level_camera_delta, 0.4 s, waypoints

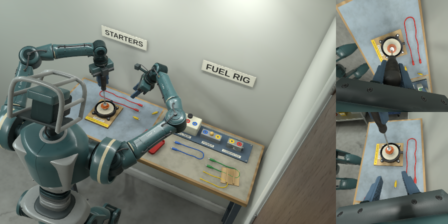R -69 1193 1228, -57 82 9, 16 0 99, 49. L -229 1162 1253, 2 100 -1, 83 -1 56, 29. Base. Camera 1387, 6 73 68, 100 -9 0

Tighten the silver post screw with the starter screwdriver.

R500500500 L500506500500509500471 B500500500
